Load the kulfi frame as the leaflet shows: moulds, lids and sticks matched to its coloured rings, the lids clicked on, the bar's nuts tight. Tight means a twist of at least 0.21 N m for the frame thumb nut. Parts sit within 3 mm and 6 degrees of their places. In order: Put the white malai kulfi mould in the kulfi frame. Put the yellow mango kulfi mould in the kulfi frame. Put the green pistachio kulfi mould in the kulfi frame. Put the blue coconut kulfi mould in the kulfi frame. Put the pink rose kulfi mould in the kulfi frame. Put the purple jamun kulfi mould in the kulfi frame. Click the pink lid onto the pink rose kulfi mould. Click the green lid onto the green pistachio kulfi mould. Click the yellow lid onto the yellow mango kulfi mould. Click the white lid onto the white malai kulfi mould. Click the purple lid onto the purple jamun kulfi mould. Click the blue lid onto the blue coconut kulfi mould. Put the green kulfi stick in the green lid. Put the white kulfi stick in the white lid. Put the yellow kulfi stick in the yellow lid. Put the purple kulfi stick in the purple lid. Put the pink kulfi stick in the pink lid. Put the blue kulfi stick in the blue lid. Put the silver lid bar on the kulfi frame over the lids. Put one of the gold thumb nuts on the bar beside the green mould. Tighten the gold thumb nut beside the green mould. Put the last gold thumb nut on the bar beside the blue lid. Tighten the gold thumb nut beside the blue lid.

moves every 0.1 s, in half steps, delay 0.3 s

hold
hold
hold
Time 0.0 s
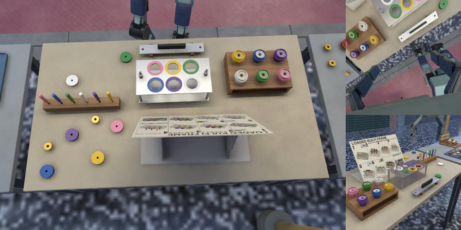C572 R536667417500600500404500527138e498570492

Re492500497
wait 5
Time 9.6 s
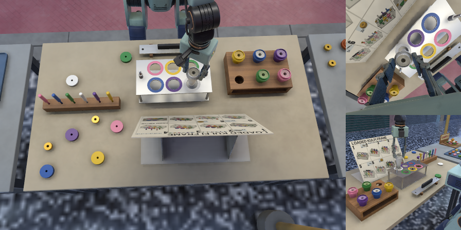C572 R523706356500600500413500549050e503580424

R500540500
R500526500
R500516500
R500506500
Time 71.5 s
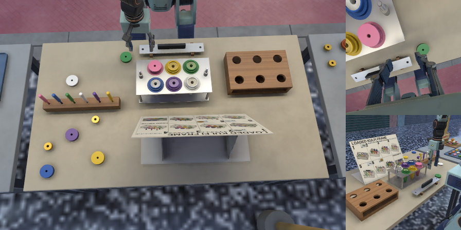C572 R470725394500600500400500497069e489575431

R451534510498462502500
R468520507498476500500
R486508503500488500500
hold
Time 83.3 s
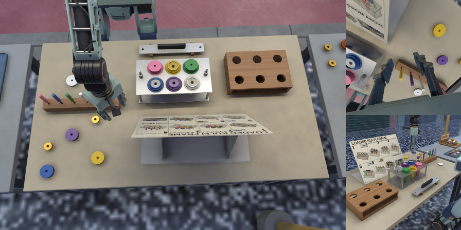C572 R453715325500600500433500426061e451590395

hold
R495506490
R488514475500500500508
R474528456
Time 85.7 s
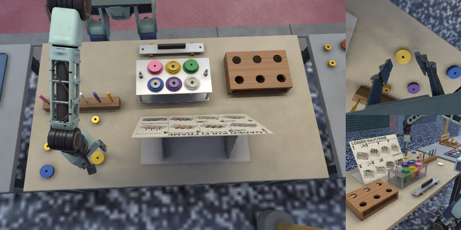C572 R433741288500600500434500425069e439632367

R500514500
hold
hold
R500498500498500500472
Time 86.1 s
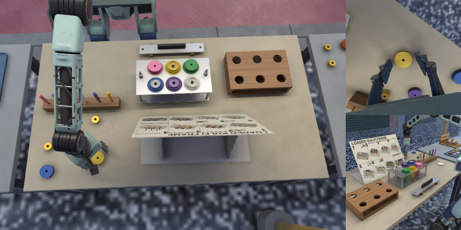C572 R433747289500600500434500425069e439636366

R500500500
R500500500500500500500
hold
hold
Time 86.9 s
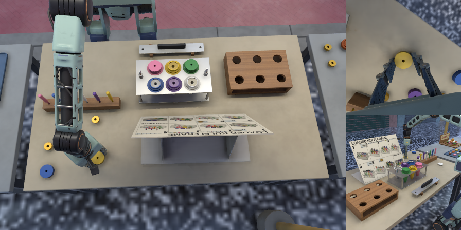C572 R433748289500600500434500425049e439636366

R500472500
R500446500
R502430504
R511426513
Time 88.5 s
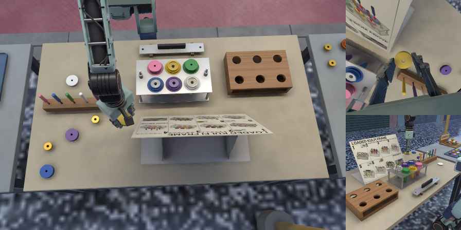C572 R463721322500600499434499424048e455597390

R572482579
R572482579502498500500
R572484579
R570484577
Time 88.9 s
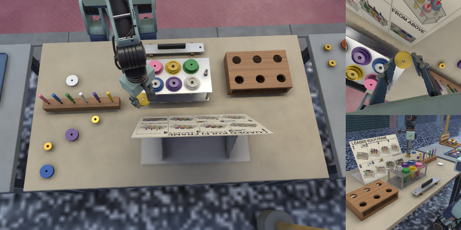C572 R481717341500600499434499424048e463586404

R570482577
R568482575
R564484571
R548488552
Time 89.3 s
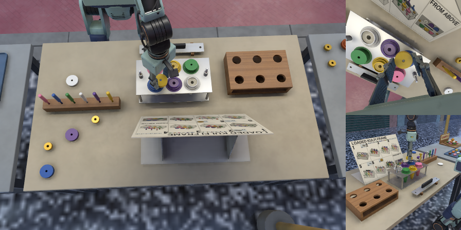C572 R497713358500600499435499424048e467581415

R529494534
R513498515
hold
hold
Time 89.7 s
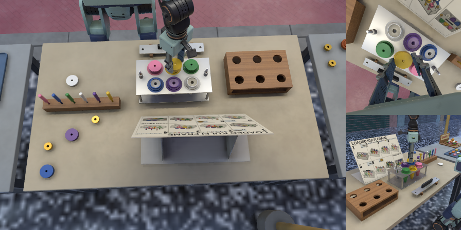C572 R508710369500600499435499424048e470579421

R500500498
hold
hold
R494508504
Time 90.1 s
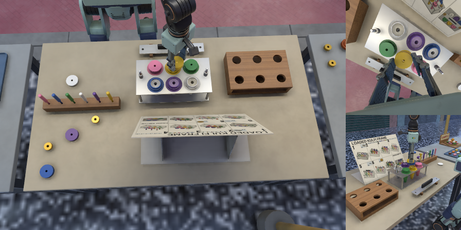C572 R509710371500600500435500424048e470579422

R489516511
R485526513
R485532513
R491532509
R496528504e517510491
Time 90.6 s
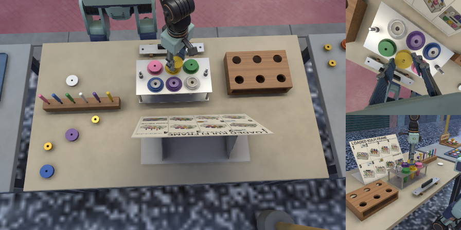C572 R508712372500600500435500424048e470579422

R498526502
R500526500
R502520498
R502512498
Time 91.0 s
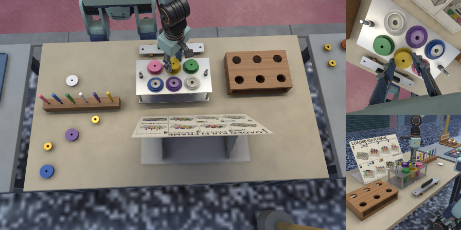C572 R505719373500600500435500424048e472581419

R502512498
hold
hold
R502512498500498500515
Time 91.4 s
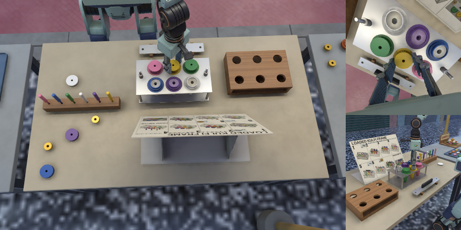C572 R505722374500600500435500424048e474582418

R502512498500498500512
hold
hold
hold
hold
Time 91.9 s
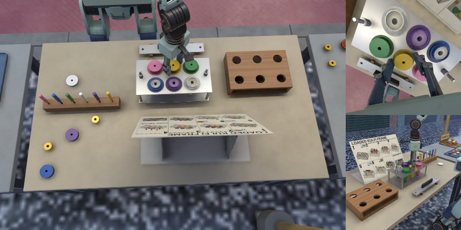C572 R506724373500600500436500423061e474583417

R500486500
R498470500500502500500
R492452503500504500500
R482444505500508500508
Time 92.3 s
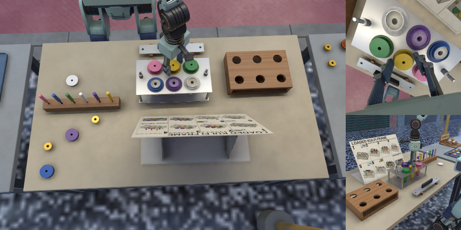C572 R505723373500600500436500423061e474583417

R457462515500518500500
R434490523500530500500
R416510529502538500500
R406520530502542500500
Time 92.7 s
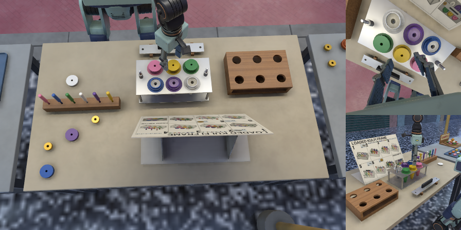C572 R502713374501600499432500427066e469578423

R404524530500544502500
R404524528500544502500
R409524515500540502500
R414524501500538500500
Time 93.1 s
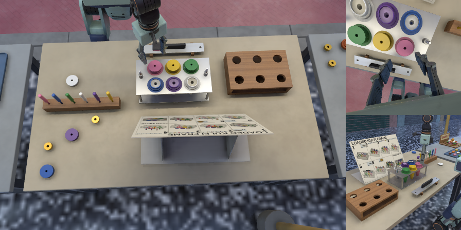C572 R483715381501600500413501450069e461574428

R417522491502538500500
R417522485502536502500
R418522482500534502500
R420522482500536502500
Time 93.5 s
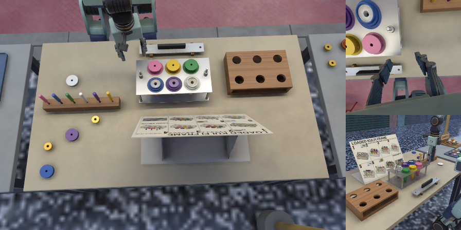C572 R461721383501600500402501482069e455574425

R420520482500536502500
R418520482500536502500
R420522482498534502500
R420522482498534500500
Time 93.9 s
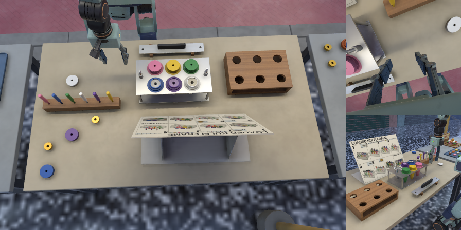C572 R445725379501600500400501506069e451576419

R420520482500536500500
R416522483500536502500
R418522482500536502500e471526460
R420520482500536502500
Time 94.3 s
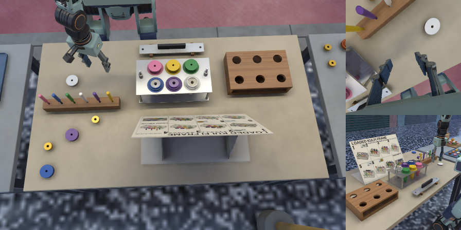C572 R427730376501600500405501532069e444579411

R422520482500534502500
R429520486498532500500
R445514488498524500500
R465508493500514502500
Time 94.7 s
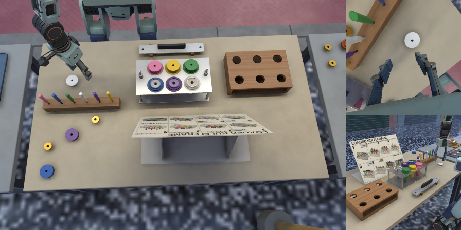C572 R409735372500600500418500557069e436585402

R486502495500506502500
hold
hold
hold
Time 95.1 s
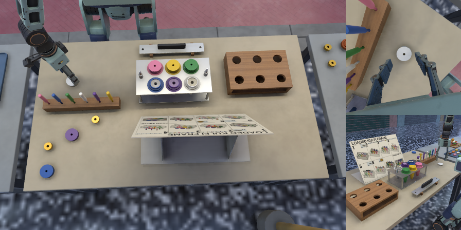C572 R399737370500600500428500569069e430589397

R500508500
R498518500
R496528500
R496534500
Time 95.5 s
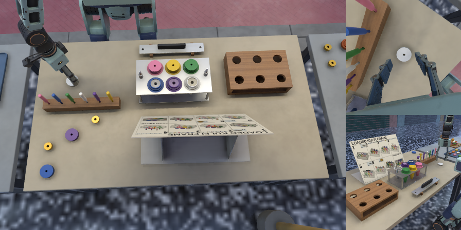C572 R399737370500600500428500569069e430589397

R498534500
R498528500
R500520500
R500512500
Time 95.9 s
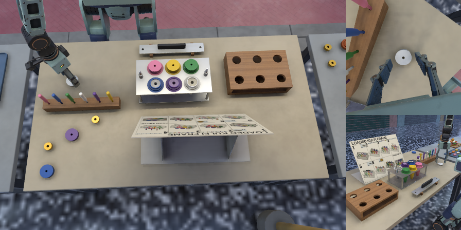C572 R398745370500600500428500569069e425594393

hold
hold
R500500500
R500500500500500500472
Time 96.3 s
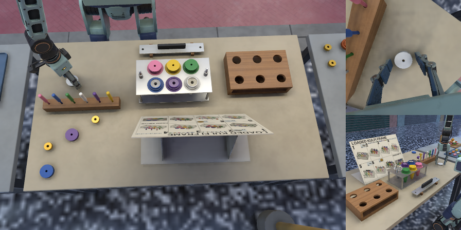C572 R398748370500600500428500569069e423596391

hold
hold
hold
hold
hold
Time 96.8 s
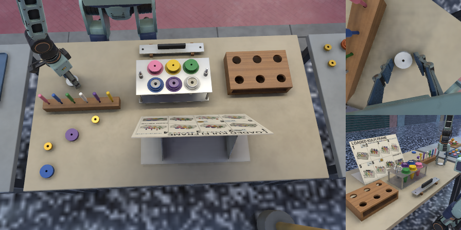C572 R398748370500600500428500569056e423596391

hold
hold
R500488500
R504476502
R520462504
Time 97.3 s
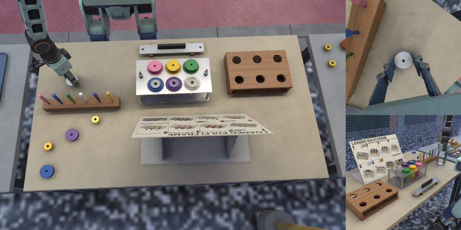C572 R398748370500600500428500569048e423596391

R537452507
R565454513
R586464519500502500500
R594472521
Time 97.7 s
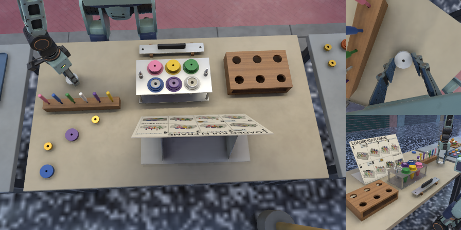C572 R400743370500600500428500569048e427592394

R598472520
R600470522
R598470522
R598472520
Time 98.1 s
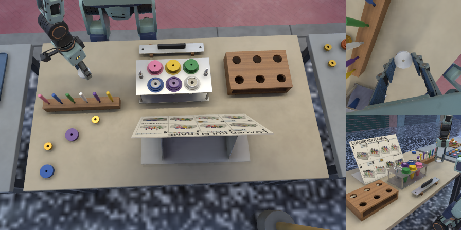C572 R417734374499600499429500570048e440584403

R598472520
R598472520502502498500e549484558
R598470520e541486557
R600470520
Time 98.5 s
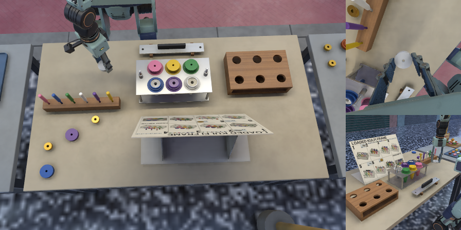C572 R438728378499600499429500570048e454578414

R598470518
R595472512
R594472503
R589474481502502500500
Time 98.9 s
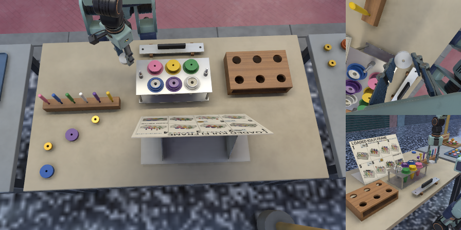C572 R460721382500600499429500571048e463575427

R587476459
R582480445
R581480439
R583480437
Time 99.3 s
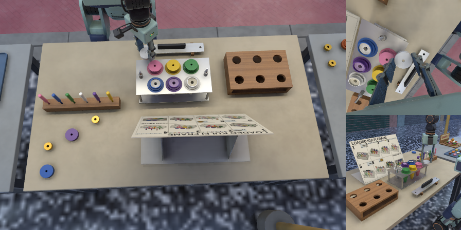C572 R481715382499600500430500571048e468574434

R583480437498502498500
R579480438
R579482440
R568494448e544536476
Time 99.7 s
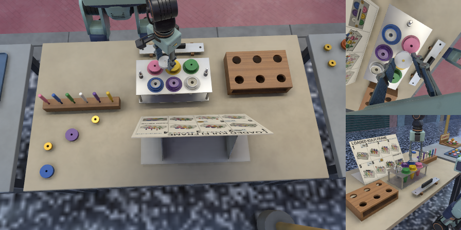C572 R500710369499600501430499571048e479580430

R549508462
R526516478
R509518491
R502510498
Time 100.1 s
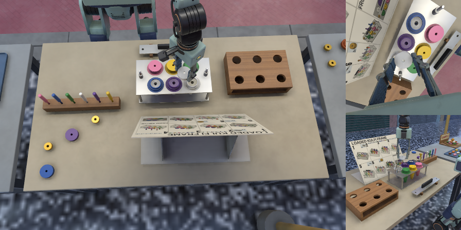C572 R516707357499600500430499572048e489587424

hold
hold
R504510506
R509520509
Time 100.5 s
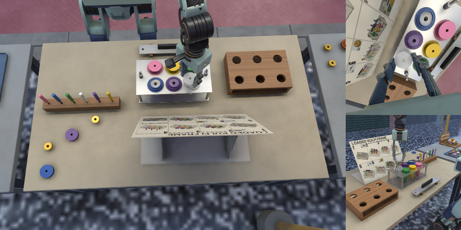C572 R520710354500600500430500572048e492591421

R513530513
R515534513
R509532507
R502528502
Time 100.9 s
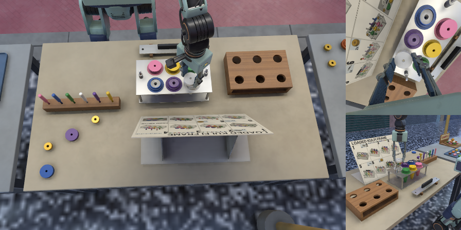C572 R521712355500600500430500572048e493591421

R500526498
R500524500
R500520500
R500514500
